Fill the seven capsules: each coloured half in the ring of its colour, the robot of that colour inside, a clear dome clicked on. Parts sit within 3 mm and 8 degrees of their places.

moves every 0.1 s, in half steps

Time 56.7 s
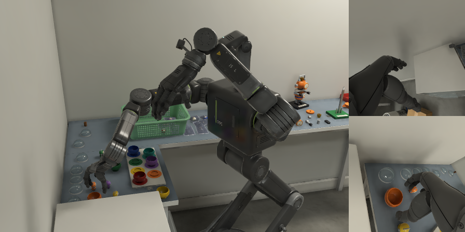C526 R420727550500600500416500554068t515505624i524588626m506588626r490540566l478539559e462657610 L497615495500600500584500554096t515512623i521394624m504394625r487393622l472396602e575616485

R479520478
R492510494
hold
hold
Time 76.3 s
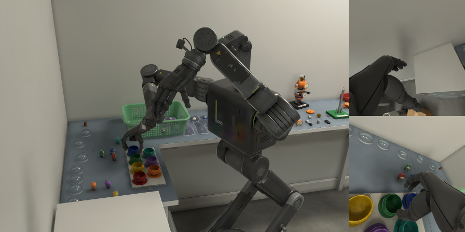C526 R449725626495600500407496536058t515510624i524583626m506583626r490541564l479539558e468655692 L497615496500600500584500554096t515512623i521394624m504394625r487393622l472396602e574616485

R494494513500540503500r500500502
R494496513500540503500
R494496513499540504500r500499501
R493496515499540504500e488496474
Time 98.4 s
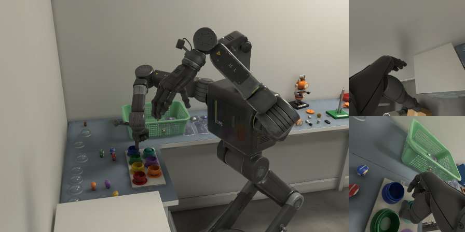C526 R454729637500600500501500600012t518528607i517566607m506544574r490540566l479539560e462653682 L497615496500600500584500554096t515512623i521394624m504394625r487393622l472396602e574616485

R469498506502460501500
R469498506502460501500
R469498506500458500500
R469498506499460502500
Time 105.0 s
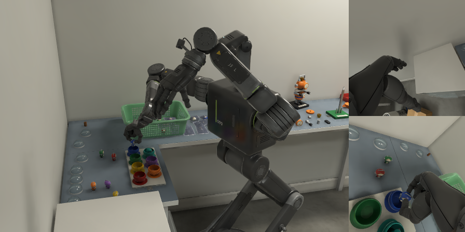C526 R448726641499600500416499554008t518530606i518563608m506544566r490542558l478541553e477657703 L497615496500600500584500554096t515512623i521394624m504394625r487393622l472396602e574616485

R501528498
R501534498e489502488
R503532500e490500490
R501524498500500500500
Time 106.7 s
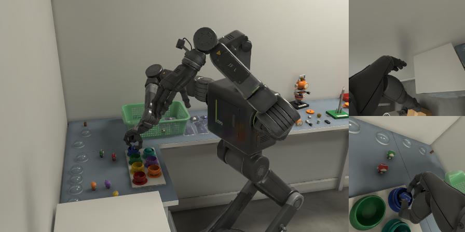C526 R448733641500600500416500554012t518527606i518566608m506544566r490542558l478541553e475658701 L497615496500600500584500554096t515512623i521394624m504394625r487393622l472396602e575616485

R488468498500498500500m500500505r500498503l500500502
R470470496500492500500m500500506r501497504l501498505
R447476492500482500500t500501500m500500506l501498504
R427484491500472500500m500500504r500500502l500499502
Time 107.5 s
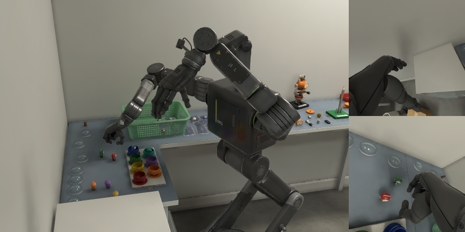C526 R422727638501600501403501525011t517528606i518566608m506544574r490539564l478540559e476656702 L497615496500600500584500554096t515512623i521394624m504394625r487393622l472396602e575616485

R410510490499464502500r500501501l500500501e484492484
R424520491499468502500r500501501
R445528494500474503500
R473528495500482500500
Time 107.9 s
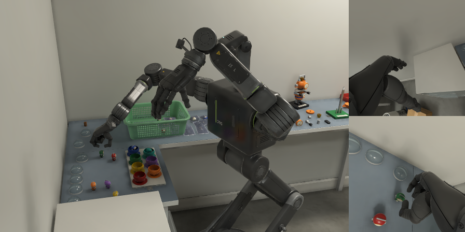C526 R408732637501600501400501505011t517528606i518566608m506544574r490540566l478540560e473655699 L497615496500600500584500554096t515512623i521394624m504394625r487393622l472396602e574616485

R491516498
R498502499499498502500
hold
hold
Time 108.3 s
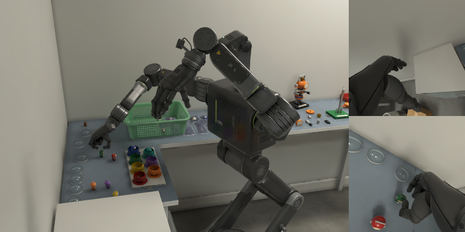C526 R407733637500600500400500503011t517528606i518566608m506544574r490540566l478540560e472656698 L497615496500600500584500554096t515512623i521394624m504394625r487393622l472396602e574616485

R504510498t499497500i499502499
R503524500i499503499
R503528500t500497500
R502522501t500499500i500501500
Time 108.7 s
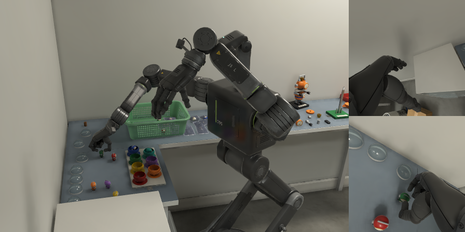C526 R408738637500600500400500503015t517525606i517569607m506544574r490540566l478540560e472656697 L497615496500600500584500554096t515512623i521394624m504394625r487393622l472396602e574616485

R503512500
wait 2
R503496500
hold
Rt500505500i500495500
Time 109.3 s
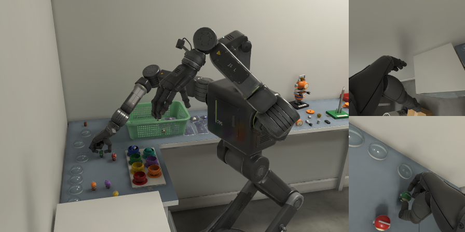C526 R408739637500600500400500503015t517525606i517568607m506544574r490540566l478540560e471657697 L497615496500600500584500554096t515512623i521394624m504394625r487393622l472396602e574616485

hold
hold
Ri501495500
hold
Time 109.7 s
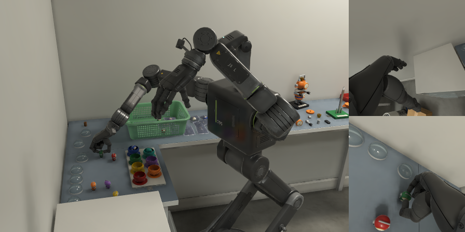C526 R408739637500600500400500503009t517530606i518564608m506544574r490540566l478540560e471657697 L497615496500600500584500554096t515512623i521394624m504394625r487393622l472396602e574616485

Rt500497500i500499500
Rt501501499i500499499m500500498r500500499l501500499
Rm500500497r500500497l501500497
Rt501504499i501497499m500500497
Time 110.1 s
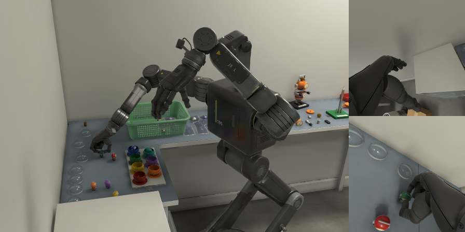C526 R408739637500600500400500503008t518529606i518562608m507544573r490540565l479540559e471657697 L497615496500600500584500554096t515512623i521394624m504394625r487393622l472396602e574616485

Rt500503499i501496499m500500497r500500497
Rm500500497r500500497l500500498
Rm500500497l500500498
Rm500500497r500501498l500500498
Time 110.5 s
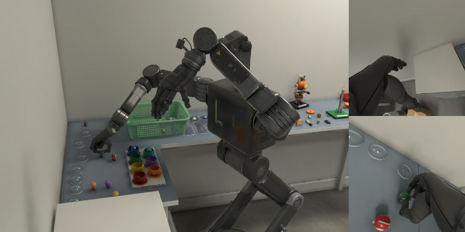C526 R408739637500600500400500503008t518530606i518562608m507544569r490540561l479540556e471657697 L497615496500600500584500554096t515512623i521394624m504394625r487393622l472396602e574616485

Rm500500497r500501498l500501498
R503490500
R504480498
R507462498m500501499r499501499l500500499
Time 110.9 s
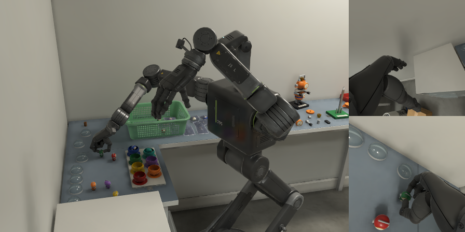C526 R408738637500600500400500503007t518530606i518562608m507544566r491541559l479541554e472657697 L497615496500600500584500554096t515512623i521394624m504394625r487393622l472396602e574616485

R515452494
R530442489500498500500
R548442483500494500500
R569448477500492500500
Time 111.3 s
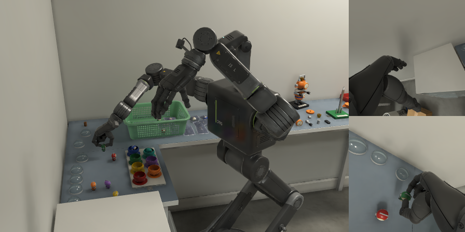C526 R411729636500600500400500502008t518530606i518562608m507545565r490541558l478541553e475655701 L497615496500600500584500554096t515512623i521394624m504394625r487393622l472396602e574616485

R584464471500492500500
R592478467500490500500
R596488465500490500500
R599498465500490500500
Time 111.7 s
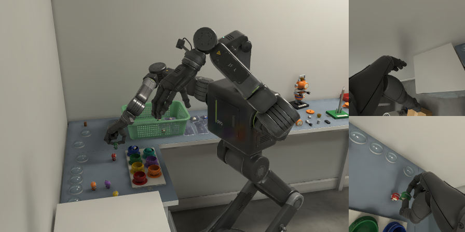C526 R430723629500600500400500495008t518530606i518562608m507545565r490541558l478541553e478656705 L497615496500600500584500554096t515512623i521394624m504394625r487393622l472396602e574616485

R596502465500490500500
R585504469501492498500
R571506473501492498500e484494484
R552510481
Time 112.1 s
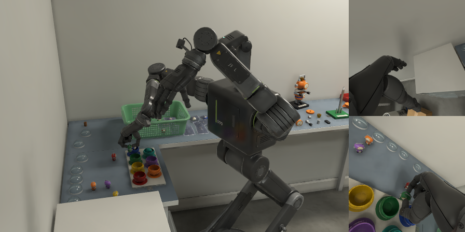C526 R447724623500600500401500489008t518530606i518562608m507545565r490541558l478541553e477656703 L497615496500600500584500554096t515512623i521394624m504394625r487393622l472396602e574616485

R537512487500496500500
R521510494
hold
hold
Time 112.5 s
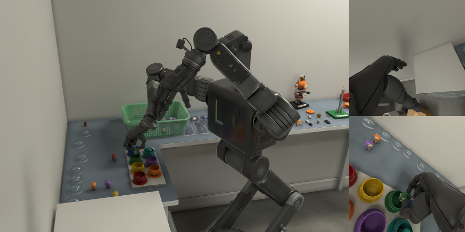C526 R452726622500600500401500488008t518530606i518562608m507545565r490541558l478541553e475656701 L497615496500600500584500554096t515512623i521394624m504394625r487393622l472396602e575616485

hold
R502514501
R502530501
R502538501
R501532498
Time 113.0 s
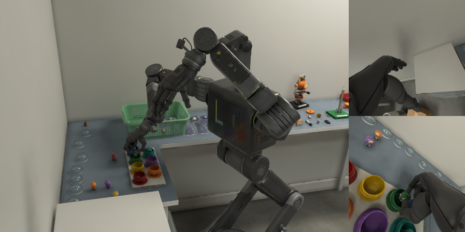C526 R452730622500600500401500488008t518530606i518562608m507545565r490541558l478541553e474657700 L497615496500600500584500554096t515512623i521394624m504394625r487393622l472396602e575616485

R503524500
R503516500
hold
R501500498
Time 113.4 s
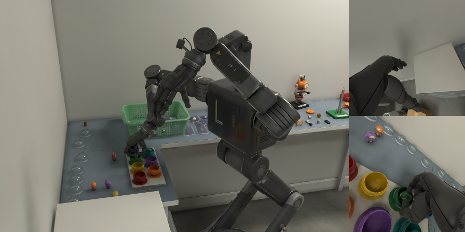C526 R452734622500600500401500488008t518530606i518562608m507545565r490541558l478541553e473658699 L497615496500600500584500554096t515512623i521394624m504394625r487393622l472396602e575616485

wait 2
Rt499501500i500497499
Rt500501500i500499500
Rt500499500i500501500
Rt500498500i500502500
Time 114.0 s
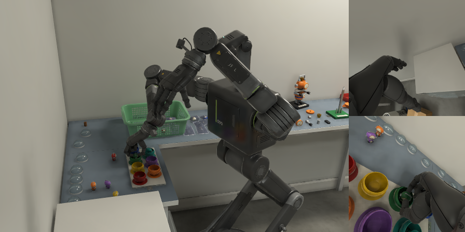C526 R452734622500600500401500488008t517530607i518563608m507545565r490541558l478541553e473658699 L497615496500600500584500554096t515512623i521394624m504394625r487393622l472396602e575616485

Rt500497500i500503500
hold
Rt500498500i500502500
hold
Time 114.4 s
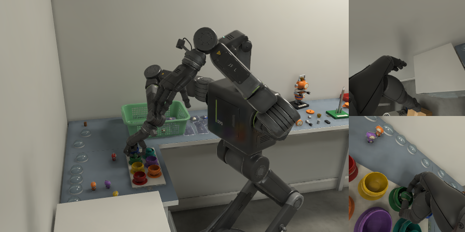C526 R452734622500600500401500488012t518528606i518565608m507545565r490541558l478541553e473658699 L497615496500600500584500554096t515512623i521394624m504394625r487393622l472396602e575616485

R500494500
R502484501t500499500
R496472502i500501500m500500501r500500501l500500501
R485466503t500501500m500499505r500500502l500500502
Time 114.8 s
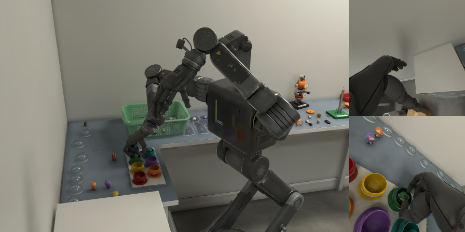C526 R452732622500600500401500488014t518527606i518566608m507545565r490541558l478541553e474657700 L497615496500600500584500554096t515512623i521394624m504394625r487393622l472396602e575616485

R461468509500502500500i499500500m500499507
R433476518498504499500r500500502
R408486523498506499500m500500504r500500502l500500502
R395500527500506500500
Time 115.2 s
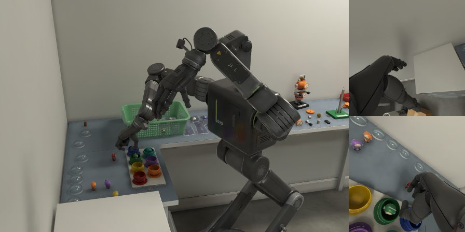C526 R440727625500600500401500490012t518528606i517566608m507544572r490541561l478540555e477656703 L497615496500600500584500554096t515512623i521394624m504394625r487393622l472396602e575616485

R403516526500506500500r500500502
R431532518500506500500m500500501r500500502l500500502
R462532508r500500502
R486518501r500500502l501500501
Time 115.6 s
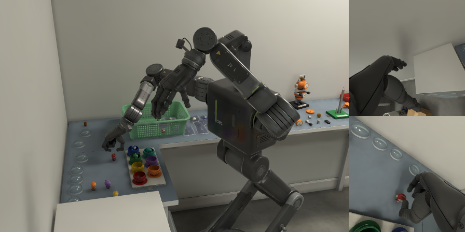C526 R425733629501600500400501494012t518528606i517566608m507544574r490541563l478540558e475657701 L497615496500600500584500554096t515512623i521394624m504394625r487393622l472396602e575616485

R499502502l501500501
Rr500500501
Rr500499501l500499501
R503500500t500497500i500502499e497494497
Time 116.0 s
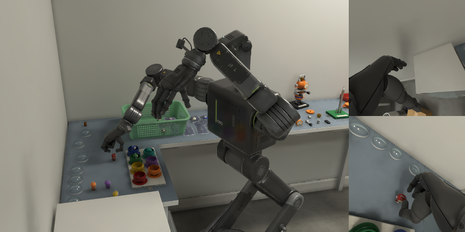C526 R424733629501600500400501494012t518528606i517566608m507543574r490541565l478540559e475657701 L497615496500600500584500554096t515512623i521394624m504394625r487393622l472396602e575616485

R503512500r500499501
R503522500500502503500l501499501
R503528500i500501500
R503522500l501500500
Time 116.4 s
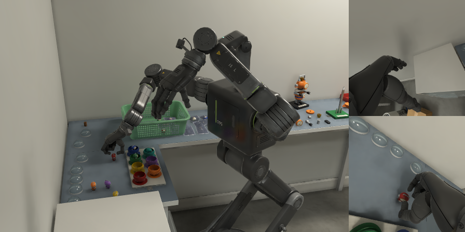C526 R424736629500600500400500494015t518525606i517568607m507544574r490540566l478539560e473657699 L497615496500600500584500554096t515512623i521394624m504394625r487393622l472396602e574616485

R502512501
hold
hold
hold
Rt500503500i500498500
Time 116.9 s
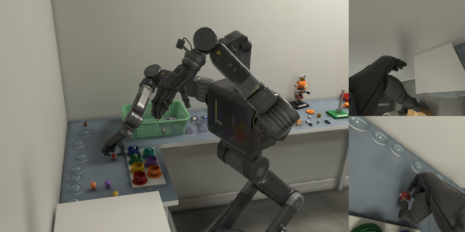C526 R424739629500600500400500495016t518525606i517569607m507544574r490540566l479539560e473657699 L497615496500600500584500554096t515512623i521394624m504394625r487393622l472396602e574616485

Rt500505500i500495500
hold
Ri501495500
Rt500502500i501495500
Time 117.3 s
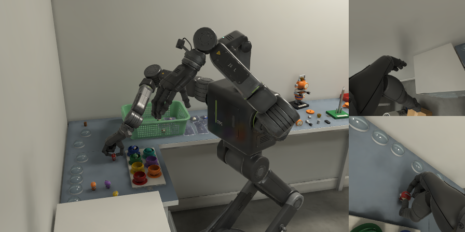C526 R424739629500600500400500495009t518530607i518563608m507544574r490540566l479539560e473657699 L497615496500600500584500554096t515512623i521394624m504394625r487393622l472396602e574616485

Rt499500500
Rt500499499i500499499
Rt500501498i500498498m500500497r500500497l500500498
hold
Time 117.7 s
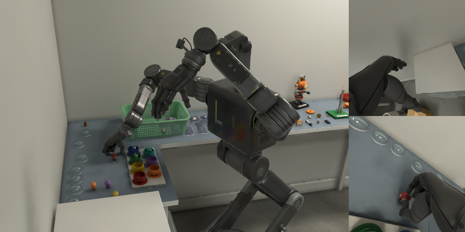C526 R424739629500600500400500495008t517529606i518562607m507544573r490540565l479539558e473657699 L497615496500600500584500554096t515512623i521394624m504394625r487393622l472396602e574616485

Rt500504499i500497499m500500497r500500497l501500497
Rm500500497r500500497
Rt501503499m500500497l501500498
Ri501496499m500500497r500500497l500500498
Rm500500497l500500498
